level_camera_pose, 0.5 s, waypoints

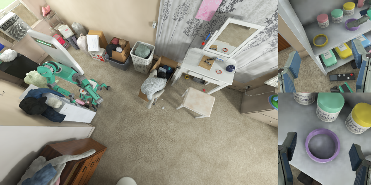R -1317 1724 380, -5 61 -79, -100 0 6, 90. L -1056 1593 448, -62 44 -65, -73 0 69, 88. Base. Camera 1771, -5 94 34, 100 6 0
R171931345495561421400500506090 L236898362438544435427500569088 B500500500

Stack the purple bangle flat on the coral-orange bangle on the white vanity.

R171939341495561421400500506090
